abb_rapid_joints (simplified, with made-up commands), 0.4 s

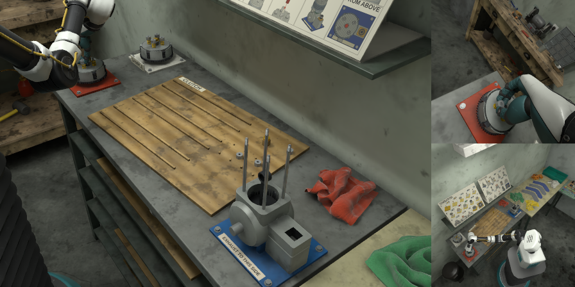R joints 31 19 81 50 -92 -55, 538 -275 96, 0 0 -100, 52 86 0, 8, tips 14 34 124, 24 58 125, 7 56 125, -9 40 58, -21 39 53. Torso joints 449. Base. Camera -788 -652 759, 79 -3 -61, -5 -100 0
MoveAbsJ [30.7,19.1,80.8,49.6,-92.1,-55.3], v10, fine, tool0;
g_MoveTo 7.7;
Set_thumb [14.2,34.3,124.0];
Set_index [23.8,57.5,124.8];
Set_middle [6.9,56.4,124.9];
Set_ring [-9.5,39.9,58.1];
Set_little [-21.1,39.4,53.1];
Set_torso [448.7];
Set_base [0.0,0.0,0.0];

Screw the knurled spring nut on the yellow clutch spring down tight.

MoveAbsJ [23.1,16.7,91.7,36.0,-82.7,-29.7], v150, fine, tool0;
g_MoveTo 0.0;
Set_thumb [17.9,62.2,112.2];
Set_index [21.2,45.1,120.0];
Set_middle [5.8,44.4,119.0];
Set_ring [-10.4,40.9,57.4];
Set_little [-21.0,40.4,51.6];
Set_base [-0.1,0.1,0.0];
